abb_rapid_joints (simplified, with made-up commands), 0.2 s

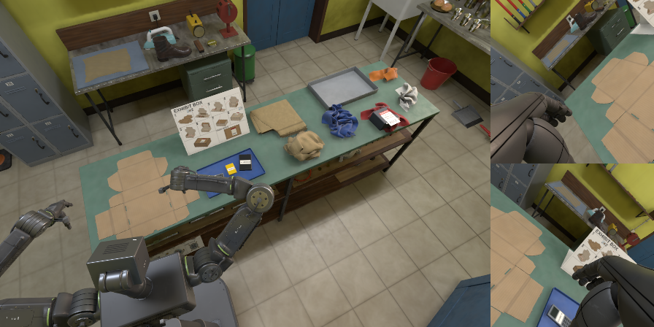R joints 147 55 -120 127 91 -73 69, 441 -186 1172, 0 0 -100, 100 0 0, 81, tips 13 -10 103, 18 89 104, 3 90 105, -11 90 102, -24 88 86. L joints 159 69 -133 126 91 -73 52, 437 274 1171, 0 0 -100, -100 0 0, 81, tips 13 10 103, 18 -89 104, 3 -90 105, -11 -90 102, -24 -88 86. Torso joints 726. Base. Camera -160 -285 2177, 51 -16 -85, -32 -95 -1
T_ROB_R: MoveAbsJ [147.1,55.3,-120.1,127.3,91.1,-72.7,68.9], v10, fine, tool0;
T_ROB_R: g_MoveTo 80.6;
T_ROB_R: Set_thumb [12.5,-10.4,103.3];
T_ROB_R: Set_index [17.8,89.0,104.3];
T_ROB_R: Set_middle [3.3,89.6,105.3];
T_ROB_R: Set_ring [-10.5,89.9,102.2];
T_ROB_R: Set_little [-23.7,87.9,85.7];
T_ROB_L: MoveAbsJ [159.0,69.2,-133.2,126.1,91.4,-73.3,52.5], v10, fine, tool0;
T_ROB_L: g_MoveTo 80.6;
T_ROB_L: Set_thumb [12.6,10.4,103.3];
T_ROB_L: Set_index [17.7,-89.1,104.2];
T_ROB_L: Set_middle [3.3,-89.6,105.2];
T_ROB_L: Set_ring [-10.5,-90.1,102.1];
T_ROB_L: Set_little [-23.6,-87.9,85.7];
Set_torso [725.8];
Set_base [0.0,0.0,0.0];

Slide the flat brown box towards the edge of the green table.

T_ROB_R: MoveAbsJ [147.1,55.4,-120.1,127.3,91.0,-72.7,68.8], v300, fine, tool0;
T_ROB_R: Set_ring [-10.6,89.9,102.2];
T_ROB_L: MoveAbsJ [159.0,69.1,-133.2,126.1,91.4,-73.2,52.6], v300, fine, tool0;
Set_base [5.9,45.0,-0.4];
